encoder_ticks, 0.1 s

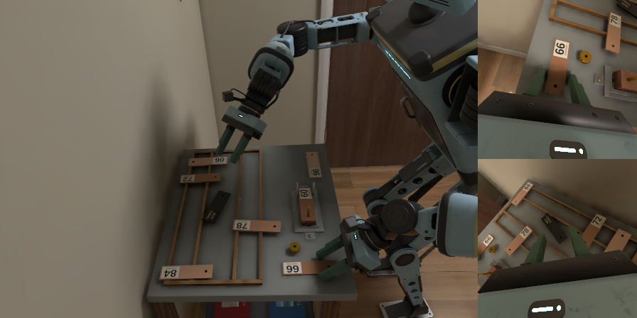R joints 116 8 -89 80 -124 51 43, 645 117 127, 56 49 -67, 64 -77 -2, 46. L joints 122 96 -120 133 -153 38 62, 448 408 16, 72 -7 -69, -9 -100 0, 46. Torso joints 360. Base. Camera 607 932 754, 1 -78 -62, -99 6 -9
3372,2137,1039,2957,639,2624,2540,46,3438,3140,683,3558,310,2475,2757,46,360,0,0,2048

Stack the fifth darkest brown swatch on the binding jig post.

3372,2137,1039,2957,639,2624,2540,46,3438,3141,683,3559,310,2475,2757,6,360,0,0,2048
